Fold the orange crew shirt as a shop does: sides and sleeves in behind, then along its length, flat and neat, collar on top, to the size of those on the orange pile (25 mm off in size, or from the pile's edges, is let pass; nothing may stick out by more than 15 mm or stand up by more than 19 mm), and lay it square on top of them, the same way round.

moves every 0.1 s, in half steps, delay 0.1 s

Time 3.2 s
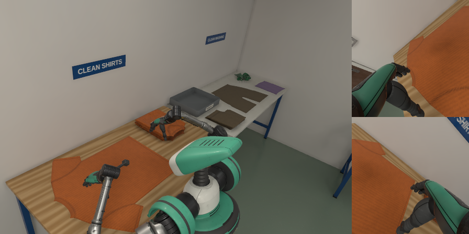C531 R501723561501600501423500564096t515488623i521606624m504606625r487607622l472604602e591716565 L438738462500600501577501437096t515512623i521394624m504394625r487393622l472396602e455738375

hold
R506500510500502500500
R515502529500506500500
R524504543500510500500
R528506551500512500500
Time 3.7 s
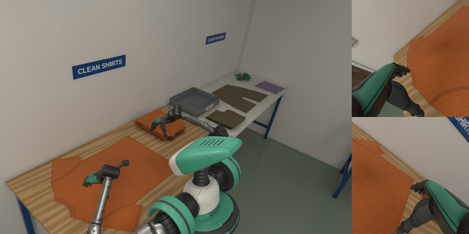C531 R502723565501600501425500566096t515488623i521606624m504606625r487607622l472604602e593716565 L438738462500600501577501437096t515512623i521394624m504394625r487393622l472396602e455738375

R530506553500512500500
R531506556500512500500
R532506560500514500500
R535508565500516500500
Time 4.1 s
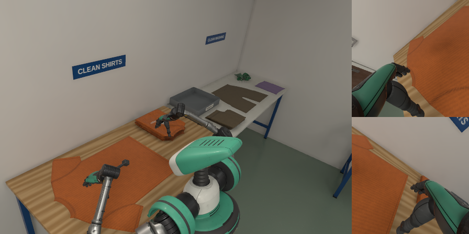C531 R508725576501600500430500572096t515488623i521606624m504606625r487607622l472604602e599717565 L438738462500600501577501437096t515512623i521394624m504394625r487393622l472396602e455738375

R537508572500516500500
R540508577500516500500
R542508577501516502500
R543508579501518502500
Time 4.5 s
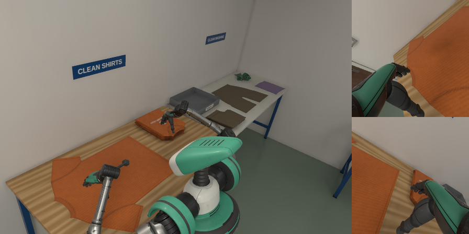C531 R516727591501600500439501579096t515488623i521606624m504606625r487607622l472604602e605718563 L438738462500600501577501437096t515512623i521394624m504394625r487393622l472396602e455738375

R545508582500520500500
R544508584500520500500
R545510582500518500500
R543510579502518501500
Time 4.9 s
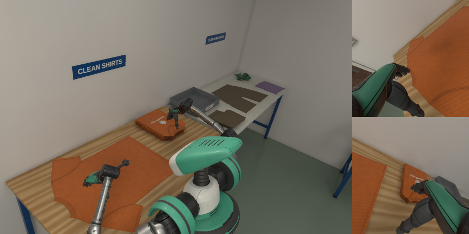C531 R525728607500600500450500587096t515488623i521606624m504606625r487607622l472604602e609718562 L438738462500600501578501437096t515512623i521394624m504394625r487393622l472396602e455738375

R541508575502516501500
R537508572502516501500
R534508567500516500500
R533508562500514500500
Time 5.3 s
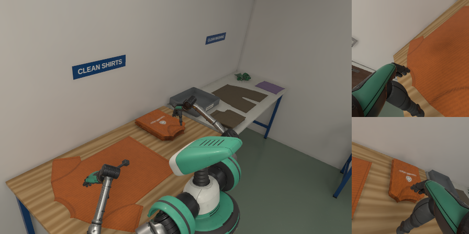C531 R533730623500600500460500592096t515488623i521606624m504606625r487607622l472604602e609719562 L438738462500600501578501437096t515512623i521394624m504394625r487393622l472396602e455738375

R531506558502514501500
R530504553502512501500
R527504548502512501500
R525506546500510500500
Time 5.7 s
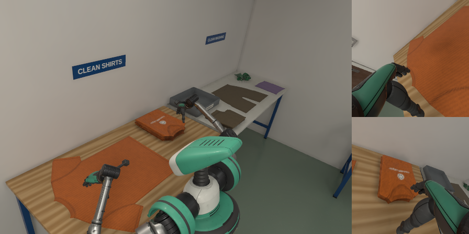C531 R539732634500600500469500595096t515488623i521606624m504606625r487607622l472604602e607719563 L438738462500600501578501437096t515512623i521394624m504394625r487393622l472396602e455738375

R518504534500508500500
R510502517
hold
hold
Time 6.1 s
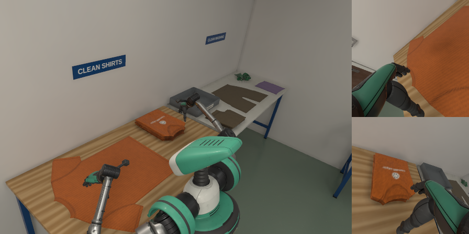C531 R542733640500600499473501596096t515488623i521606624m504606625r487607622l472604602e605718563 L438738462500600501578501437096t515512623i521394624m504394625r487393622l472396602e455738375

hold
B500499500
B500494500
B499484500
B498473500
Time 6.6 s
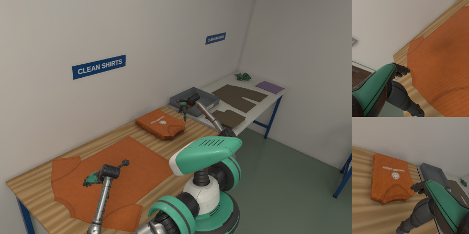C531 R542732640500600500473500596096t515488623i521606624m504606625r487607622l472604602e606719564 L438738462500600501577501437096t515512623i521394624m504394625r487393622l472396602e455738376

R507504506500500500500 B497463500
B497454500
B497447500
R501500502 B497443499
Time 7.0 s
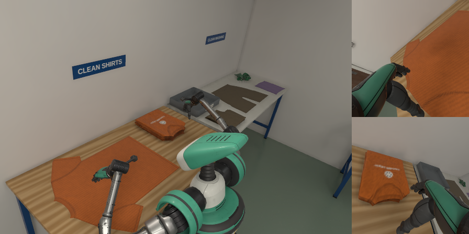C531 R552732651500600500473500596096t515488623i521606624m504606625r487607622l472604602e615719574 L448738472500600501577501437096t515512623i521394624m504394625r487393622l472396602e465738386

B496442499
B496442500
R501498498 B496444500
B497449500
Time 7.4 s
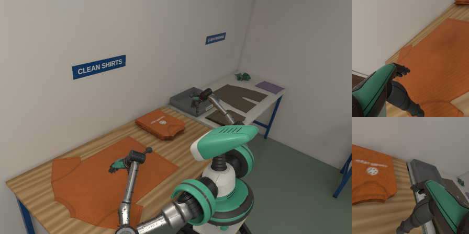C531 R568733668500600500473500596096t515488623i521606624m504606625r487607622l472604602e631719591 L464738490500600501577501437096t515512623i521394624m504394625r487393622l472396602e481738403

B497457500
B498466500
B498476499
B499488500
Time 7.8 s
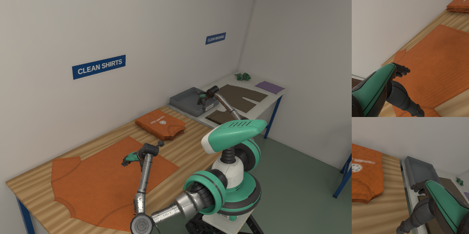C531 R581733682500600500473500596096t515488623i521606624m504606625r487607622l472604602e644719604 L477738503500600501577501437096t515512623i521394624m504394625r487393622l472396602e493738416

L497500495
hold
hold
hold
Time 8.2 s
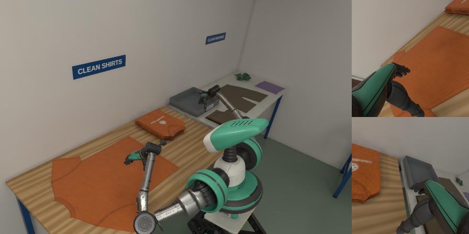C531 R582732683500600500473500596096t515488623i521606624m504606625r487607622l472604602e646719606 L478738505500600501577501437096t515512623i521394624m504394625r487393622l472396602e495738418

hold
hold
hold
R489500479500496500500t500501500i500499500m500499500r500499500l500499500 L493504488500502500500t500499500i500501500m500501500r500501500l500501500
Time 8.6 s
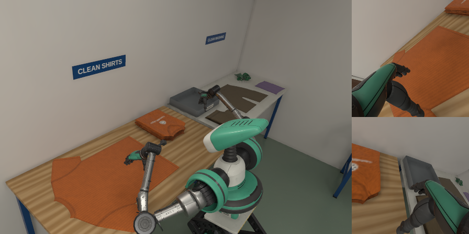C531 R583733683500600500473500596096t515488623i521606624m504606625r487607622l472604602e646719606 L479738505500600501577501437096t515512623i521394624m504394625r487393622l472396602e495738418

R479504460500494500500t500506501i500494501m500493500r500493500l500495503 L489506479t500494501i500506501m500507500r500507500l500505503
R474506448500492500500t500511501i500489501m500488500r500488500l500492504 L487508470500502500500t500489501i500511501m500512500r500512500l500508504
R473506445500492500500t500515501i500486501m500488500r500488500 L487508470500504500500t500485501i500514501m500512500r500512500
R471506445500492500500t500513500i500488500m500488500r500488500l501493503 L485510469t500487500i500512500m500512500r500512500l501507503
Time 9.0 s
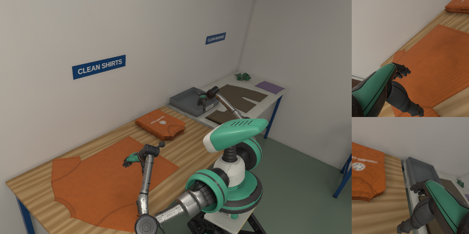C531 R579733677500600500470500595090t515494624i521599625m504599625r488599622l472600605e648719606 L476739501500600501577501436090t515506624i521401625m504401625r488400622l472400605e498737413

R469508442498490499500t500512500i500489500m500488500r500488500l501493503 L484512467500504500500t500488500i500511500m500512500r500512500l501507503
R467512438498490499500t500513500i500489500m500488500r500488500l500489502 L486514465500504500500t500487500i500511500m500512500r500512500l500511502
R466512431500490500500t500506500i500495500m500490500r500490500 L486514465500506500500t500494500i500505500m500510500r500510500
R465516427500488500500t500504500i500495500m500495500r500495500l500495500 L487516464t500496500i500505500m500505500r500505500l500505500
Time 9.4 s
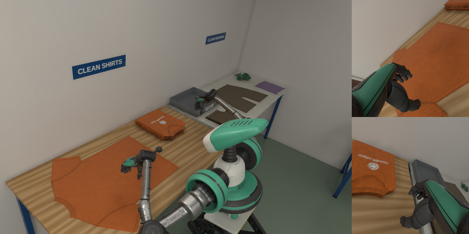C531 R573735665500600500464500593058t515511624i521583626m504584625r488584622l473589609e651720605 L473742494500600501575500434057t515489624i521417626m504416625r488416622l473411609e503734404

R462518424498488499500t500503500i500497500m500497500r500497500l500495500 L485518461498504501500t500497500i500504500m500503500r500503500l500505500
R458522421498486499500t500506500i500495500 L486522457498504501500t500494500i500505500
R458526417500486500500t500501500i500498500l500498500 L488524458498506499500t500499500i500501500l500502500
R457528412500486500500t500505499i500496499m500498499l500499500 L491526456500506500500l500501500
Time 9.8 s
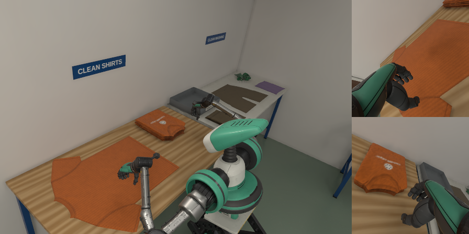C531 R565739650500600500456500590046t515517624i521578626m504578625r488578622l472581609e653721604 L470745486500600501573500432046t515483624i521423626m504422625r488422622l472419609e508745402

R455530410498486499500t500499500i500501500m500499500 L493526457t500501500
R454532407498486499500 L495530457498504501500
R454536407498486499500 L496532460498506499500
R456538408500486500500 L500532461
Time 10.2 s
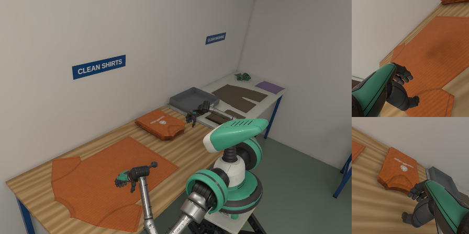C531 R556745631500600501447500585044t515518624i521577625m504577625r488578622l472580609e651723605 L469751477500600501571501430046t515484624i521423626m504422625r488422622l472420609e516756403

R456538408500484500500t500499500 L503532464500504500500
R457538410498486499500e467510508 L507534467
R459540413498486499500 L509534467498504499500
R460538415500486500500 L510534468498504499500
